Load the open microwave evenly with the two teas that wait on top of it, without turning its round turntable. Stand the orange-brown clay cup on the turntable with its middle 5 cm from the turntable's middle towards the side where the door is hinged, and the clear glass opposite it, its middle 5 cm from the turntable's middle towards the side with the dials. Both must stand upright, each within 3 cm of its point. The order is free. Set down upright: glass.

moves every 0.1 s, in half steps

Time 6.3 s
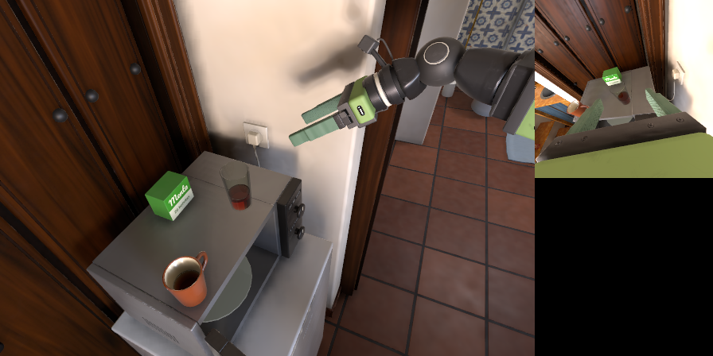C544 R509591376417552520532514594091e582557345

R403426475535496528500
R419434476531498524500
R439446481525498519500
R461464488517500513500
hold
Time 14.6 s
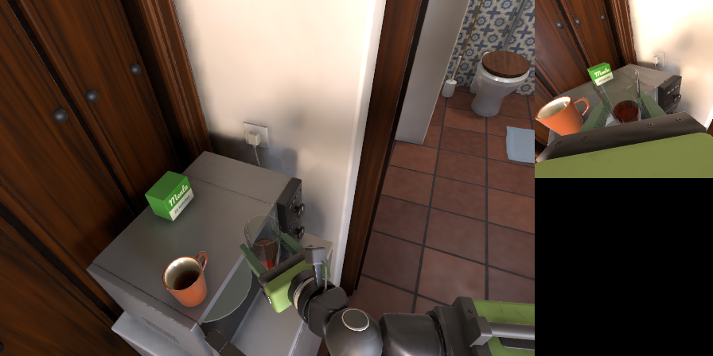C544 R487630336450529582585500552061e546610278

R500528500e500530500
R500542500e500540500
R500552500e498550500
R500564500e498556502
R500568500e498556502
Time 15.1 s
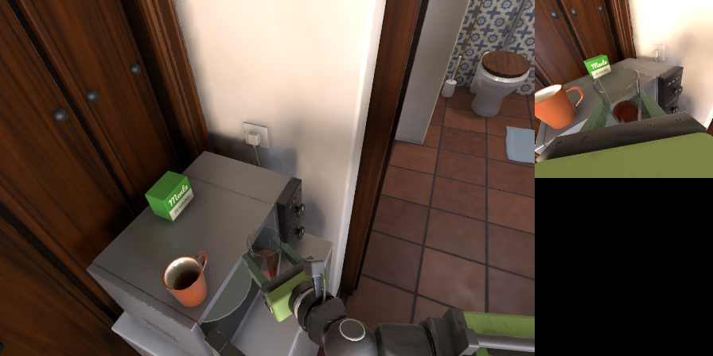C544 R487640336450529581585500552061e546619278

R500566502e498556502
R502562502e500556500
R502560500e500556500
R500560500e500556500
R500560500e498556498
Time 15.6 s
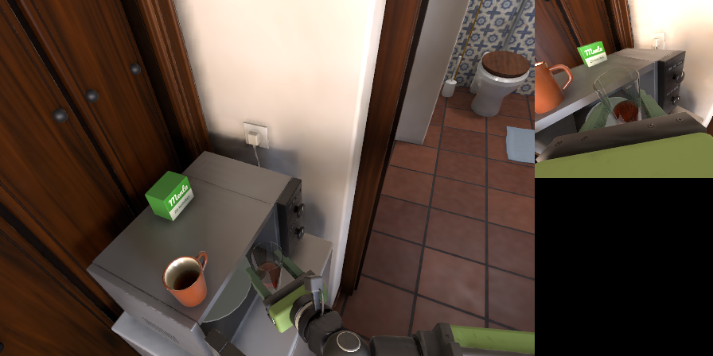C544 R488652336450530581585500552061e546631279

R500558500e498556500
R500558500e500556500
R500560500e498556500
R500560500e498556500
R500560500e500556500
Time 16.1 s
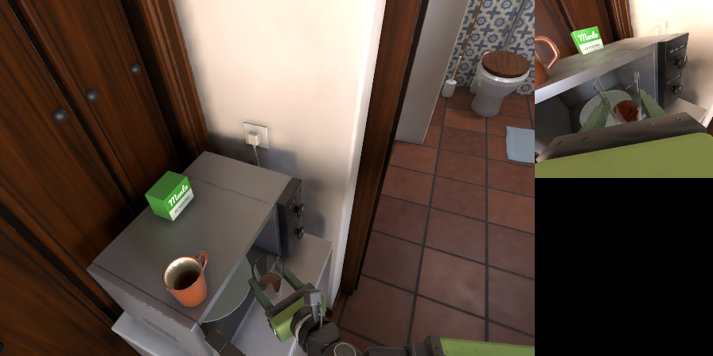C544 R487665337450530581585500552061e546644279

R502558500e500556500
R500560500e500556500
R500560500e498556500
R500560500e498556500
R500556500e500556498
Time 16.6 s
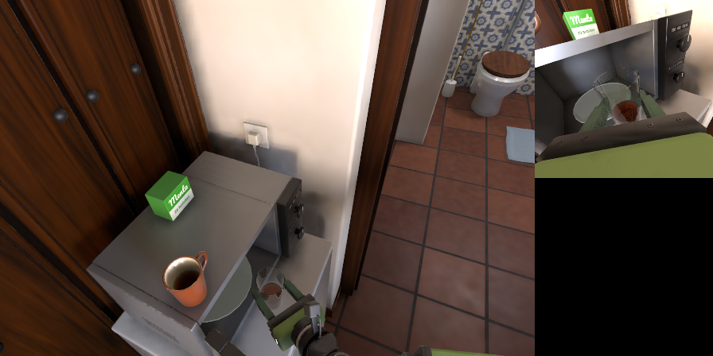C544 R487678337450530581585500552061e546656279

R500546500e500556498
R500534500e500542498
R500520500e500526498
hold
hold
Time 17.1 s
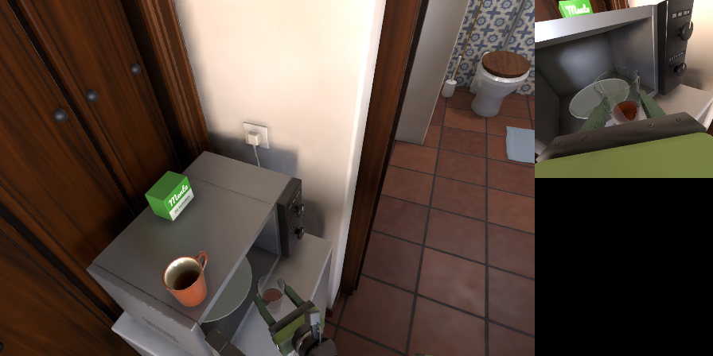C544 R487684337450529582585500552061e546664278

hold
R483498515
R462500532
R435500555500498500500
R417500570500496500500
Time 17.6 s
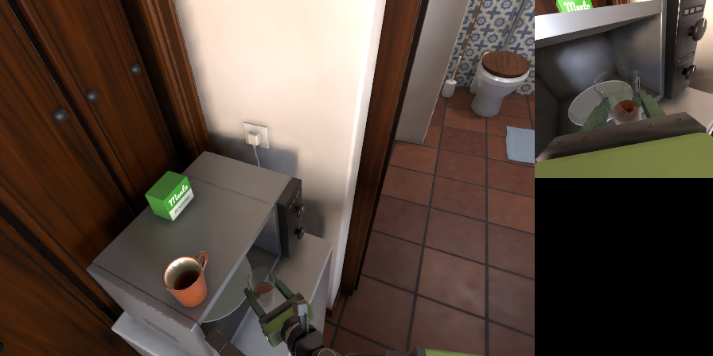C544 R480684343450529581585500553061e540664282

R406498581
R402498585500496502500
R400498585500496502500
R402498585500494500500
R406500585
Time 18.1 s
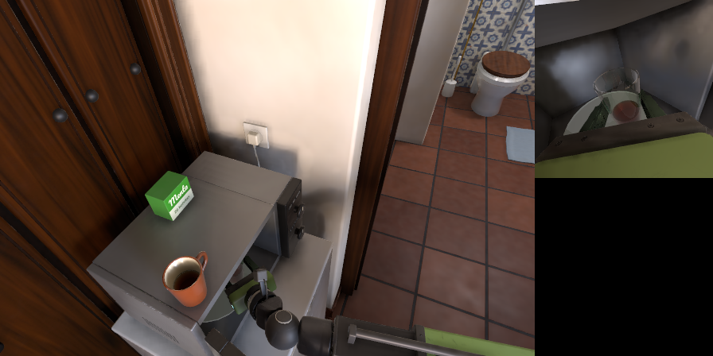C544 R459684361447529580583500555061e521664299

R414504582500496498500
R437514563494498496500
R462524542492498494500
R483524519490498495500
R494520506
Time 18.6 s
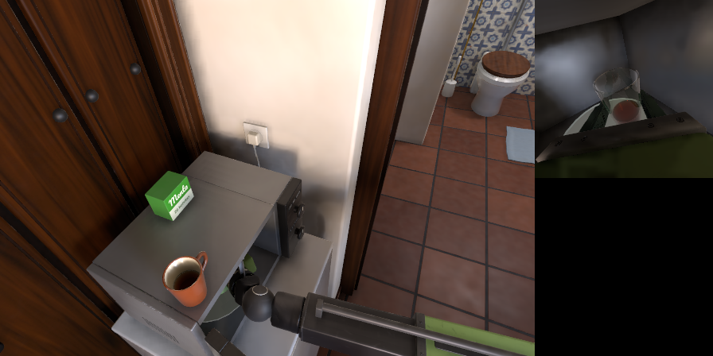C544 R448687372447534578583500556061e508664311

R500512500496500498500
R502506500498500498500
hold
hold
hold
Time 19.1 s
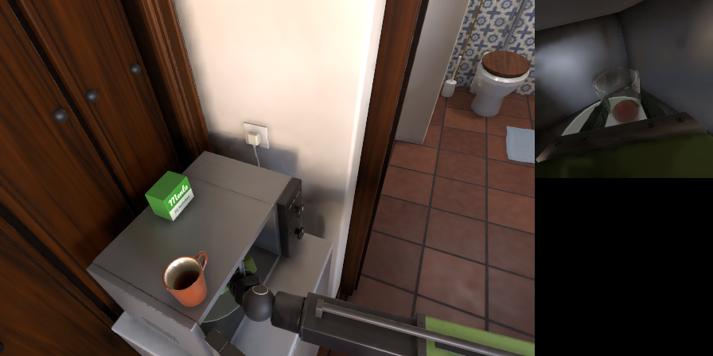C544 R449688372447535577582500557061e508665312

R498500500500500500500
hold
hold
hold
R498502502500500500515
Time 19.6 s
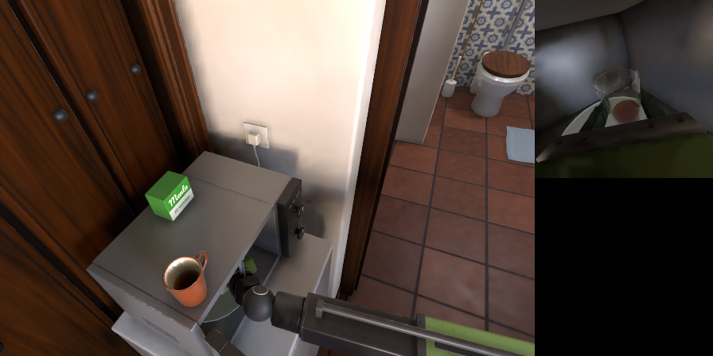C544 R449688372447535577582500557061e508665312

hold
hold
hold
R506500492500500500500
R517502475498500500500
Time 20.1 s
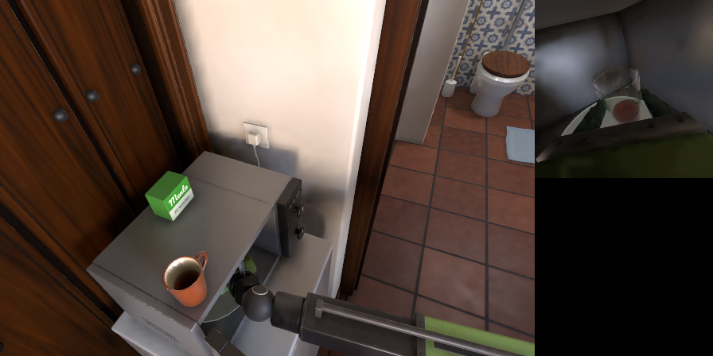C544 R448688372447535577582500557076e508665312

R534502452
R552502425
R569500406500502500506
R585500402
R595500405500504500515
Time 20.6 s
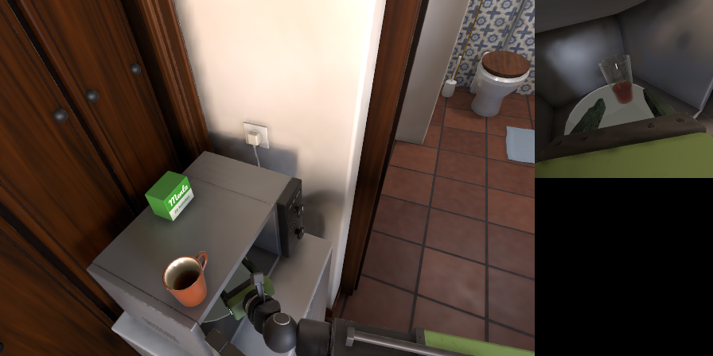C544 R462688354447535577583500556089e519665298

R604502413500504498500
R606502416500506498507
R606502418500506500500
R595500429500506500500
R575502444
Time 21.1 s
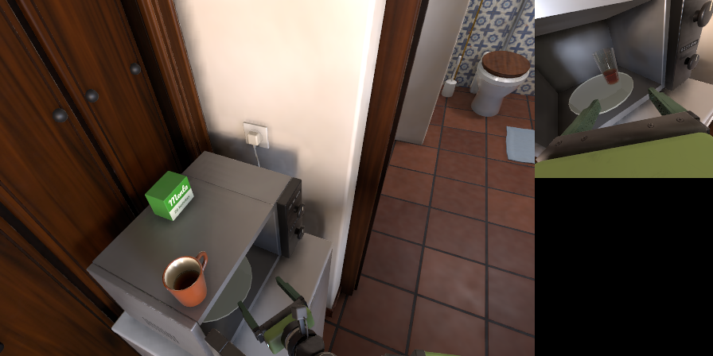C544 R484688336450535579585500553102e540665281

R550502463500504500500
R527502483
hold
hold
hold
R500498500
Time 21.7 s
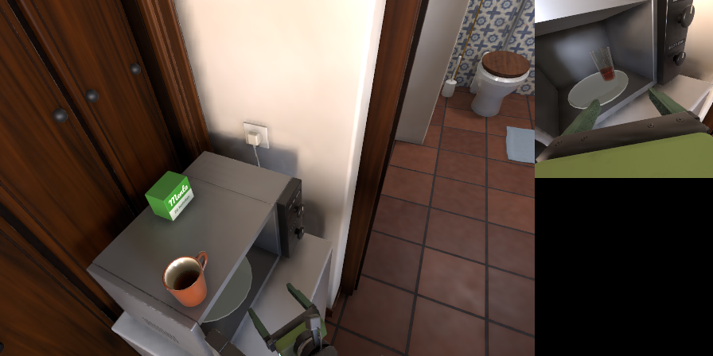C544 R489689333451535580585500552102e546665277

R500492500500500500500e500492500
R500482500e500480500
R500468500e498466500
R500456500e500456500
R500444500e500450498
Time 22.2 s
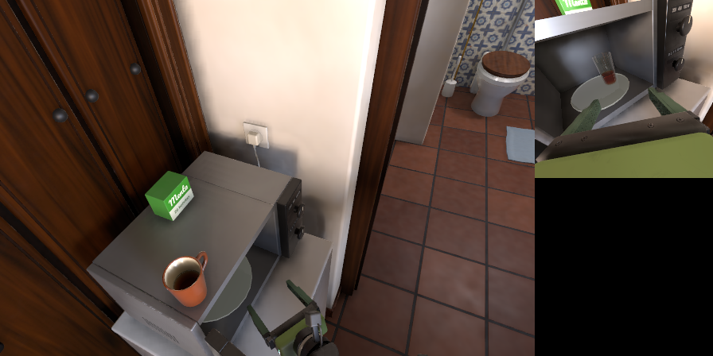C544 R489683333451535580585500552102e546660276

R500434500e502446498
R500430500e502444498
R500436500e500444498
R500436500e500444500
R500440502e500444500
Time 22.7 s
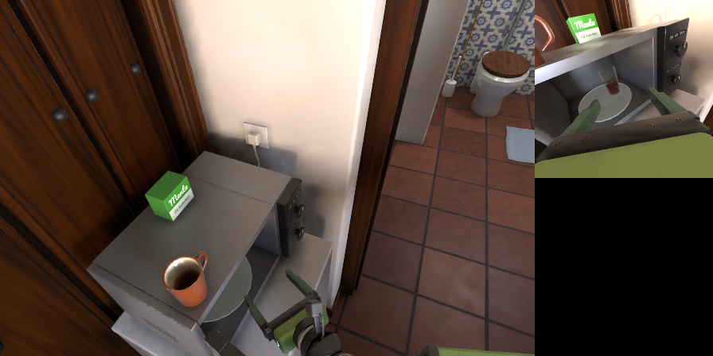C544 R489669333451534580585500552102e546648276

R500440502e500444500
R500438500e500444500
R500438500e500444498
R500438500e500444500
R500440500e500444500
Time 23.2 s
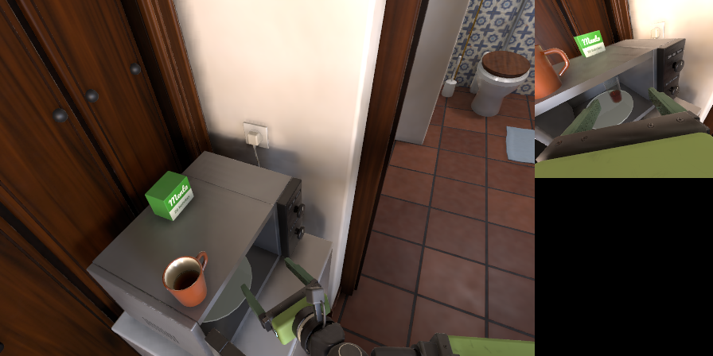C544 R489657333451534580585500552102e546635276

R500440500e500444500
R500438500e500444500
R500440500e500444500
R500440502e500444500
R500440502e500444500
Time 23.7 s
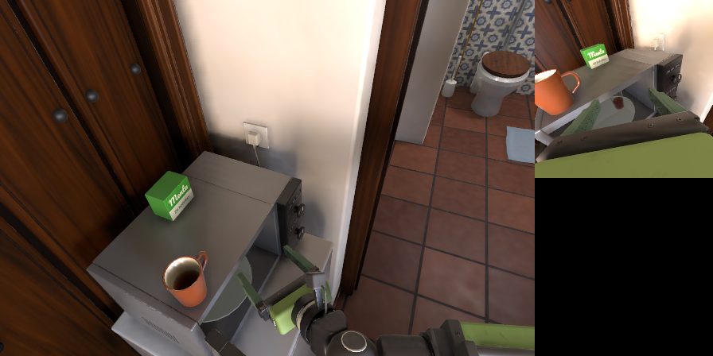C544 R489645333451534580585500552102e546623276

R500440502e500444500
R500444500e498444500
R500454500e498446502
R500468500e498462502
Re498480500
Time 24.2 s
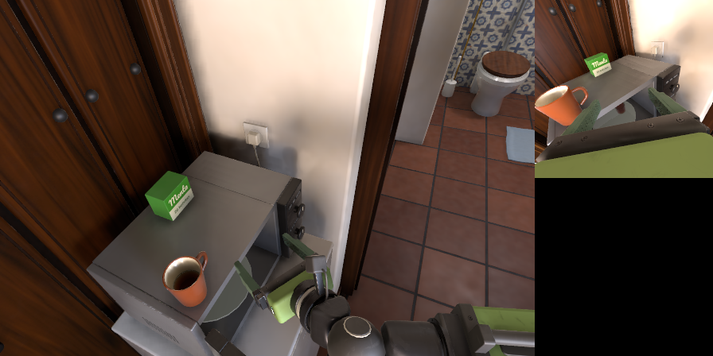C544 R489635333451535580585500552102e546611276

R500494500
hold
hold
R491500482500504500500
R484502461498508498500
R470504431498512498500
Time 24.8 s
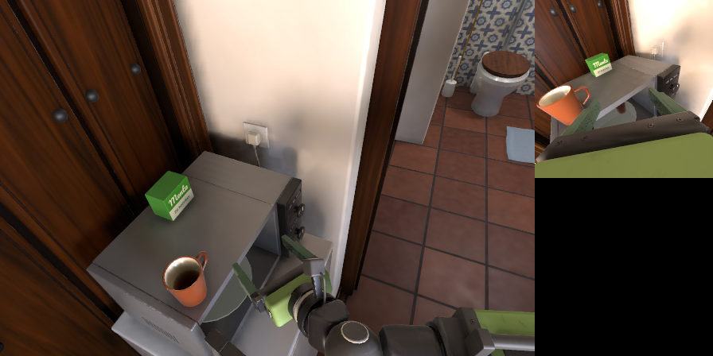C544 R488634332452535580586500551102e544611274

R460506414498516498500
R447508405498522498500
R435508403498526498500
R422508414496528500500
R410508426496530500500
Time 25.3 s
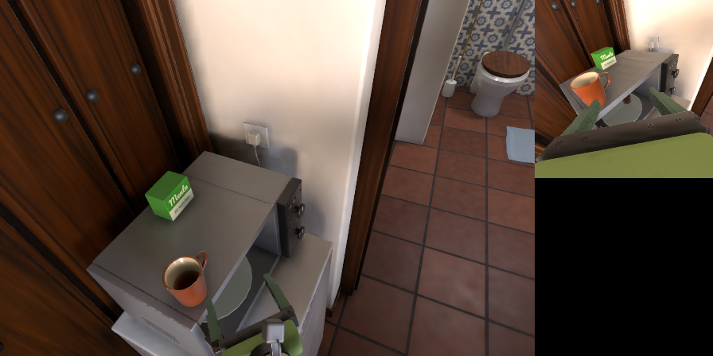C544 R478636313465538586593500538102e523610255

R403508445496530500500
R404508459498528498500
R422508472498522498500
R445506483498516500500
R470504492
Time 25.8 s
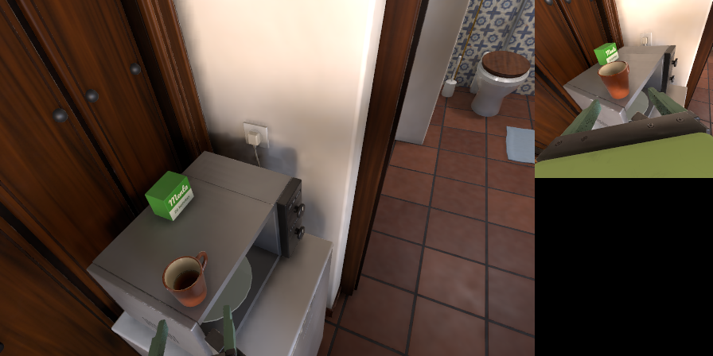C544 R458637302484540590599500517102e493610245

R486500497500504500500
hold
hold
hold
R495500522
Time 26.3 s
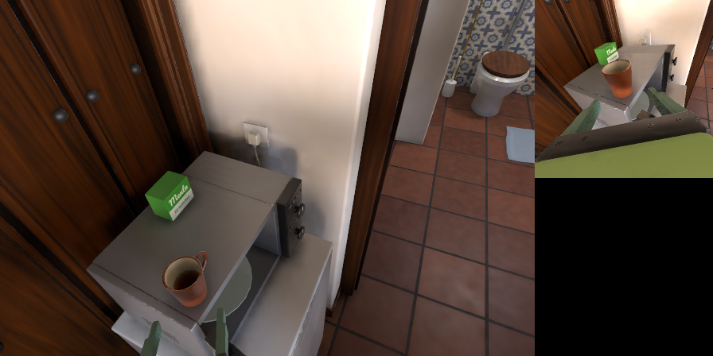C544 R456637302486540591599500515102e490610244

R490502547500498500500
R484502575
R482502587500498500500
R484500581
R488500571500498500500
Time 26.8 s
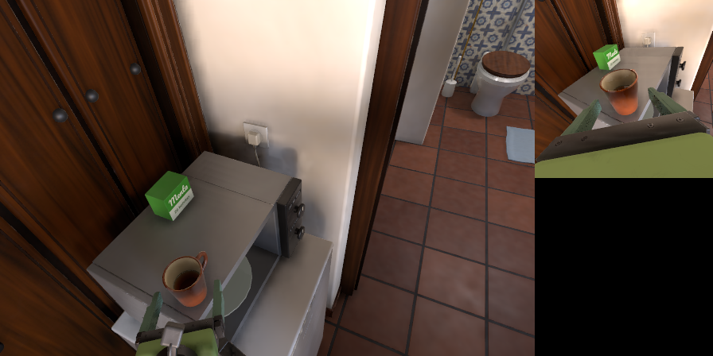C544 R453638317485541590599500516102e488610256

R491500555
R494500540
R497500524
hold
hold
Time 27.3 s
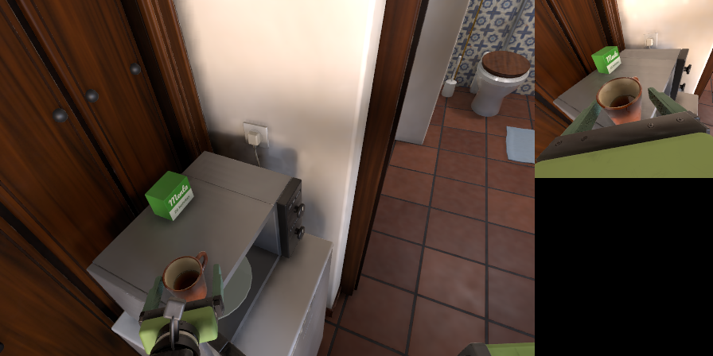C544 R452638324485541590599500517102e487610263

R500500500500500502460
R500500500500500502460
R500500500500500500460
R500500500500500500471
hold
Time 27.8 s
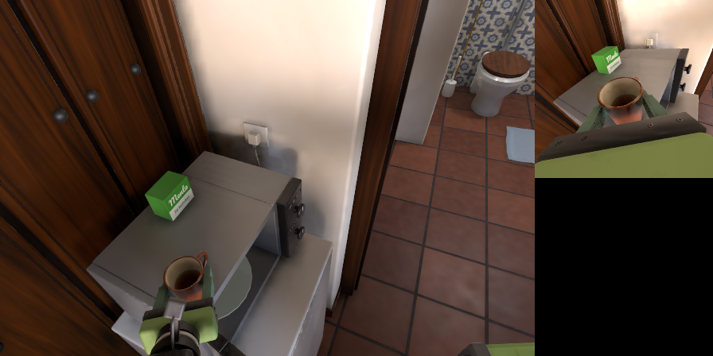C544 R452638324485541590599500517067e487610263

hold
hold
hold
R500490500506498500500
R504480502510498501500
